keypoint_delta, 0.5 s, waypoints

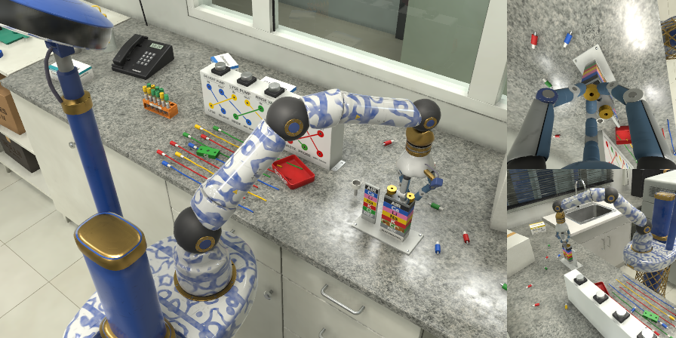R 358 980 1045, 1 100 0, -98 1 17, 19, tips 0 -18 146, 16 9 146, -14 8 146. Base. Camera 2036, -3 64 77, 100 5 0

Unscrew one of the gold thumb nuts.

R499499499486501504515500498t500506497i492494496m508498496 B500500500
